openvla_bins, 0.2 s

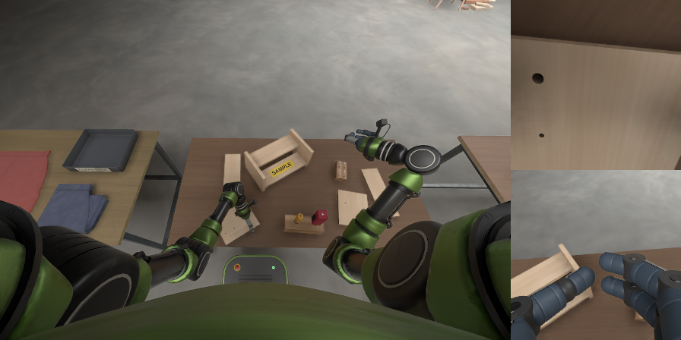R 369 -131 685, 0 -48 88, 100 0 0, 4, tips 0 -10 142, 12 11 144, -12 11 144. L -60 254 1002, 1 50 87, 52 74 -43, 126, tips 0 89 137, 12 -89 137, -12 -89 137. Base. Head 0 60. Camera 1005, 0 -50 -87

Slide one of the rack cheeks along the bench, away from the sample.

128 128 128 128 128 128 0 128 135 125 128 123 126 128 123 126 115 128 128 129 114 104 255 128 128 128 128 128 128 128 128 128 128 128 128 128 128
